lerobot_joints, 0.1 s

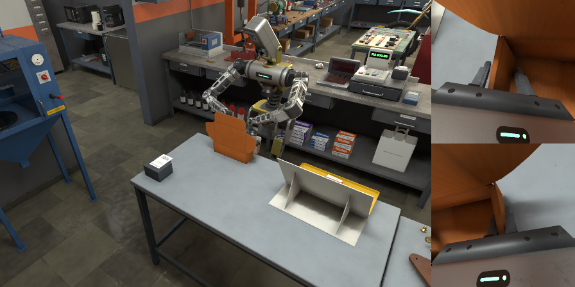R joints 44 29 -70 102 26 -79 64, 473 -90 823, 46 3 -89, 5 -100 0, 9. L joints 82 22 -124 106 33 -84 101, 460 145 831, 61 32 -73, 4 -93 -37, 52. Torso joints 444. Base. Camera 1669 894 1883, -63 -53 -56, -63 78 -3
{"right_j1.pos": 43.8, "right_j2.pos": 29.1, "right_j3.pos": -69.9, "right_j4.pos": 102.0, "right_j5.pos": 26.1, "right_j6.pos": -79.5, "right_j7.pos": 63.5, "right_grip.pos": 9, "left_j1.pos": 81.7, "left_j2.pos": 21.6, "left_j3.pos": -124.4, "left_j4.pos": 105.8, "left_j5.pos": 33.2, "left_j6.pos": -83.9, "left_j7.pos": 100.6, "left_grip.pos": 47, "t1.pos": 443.6, "forward.pos": 0.0, "left.pos": 0.0, "turn_left.pos": 0.0}

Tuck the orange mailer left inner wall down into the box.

{"right_j1.pos": 43.3, "right_j2.pos": 29.7, "right_j3.pos": -70.3, "right_j4.pos": 102.4, "right_j5.pos": 25.4, "right_j6.pos": -78.7, "right_j7.pos": 63.6, "right_grip.pos": 7, "left_j1.pos": 81.6, "left_j2.pos": 21.4, "left_j3.pos": -124.6, "left_j4.pos": 106.1, "left_j5.pos": 32.0, "left_j6.pos": -85.6, "left_j7.pos": 101.7, "left_grip.pos": 42, "t1.pos": 442.3, "forward.pos": 0.0, "left.pos": -0.1, "turn_left.pos": 0.0}
